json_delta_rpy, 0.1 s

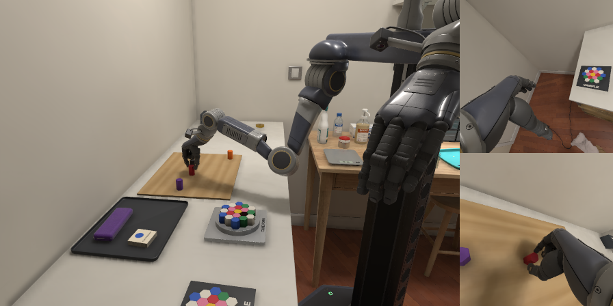R 373 -599 50, 0 0 -100, 22 -98 0, 15, tips 15 26 124, 15 67 126, 7 43 74, -10 40 65, -21 39 60. L 559 240 353, 0 0 -100, -100 0 0, 96, tips 15 12 123, 21 -106 124, 4 -106 125, -13 -107 122, -28 -104 102. Base. Camera 957 401 522, -58 -74 -34, -79 62 -1

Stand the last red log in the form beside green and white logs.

{"right": {"grip": 0.08, "thumb": {"thumb_x": 0.1, "thumb_y": 2.1, "thumb_z": 0.0}, "index": {"index_x": 0.5, "index_y": -2.9, "index_z": -0.4}}}
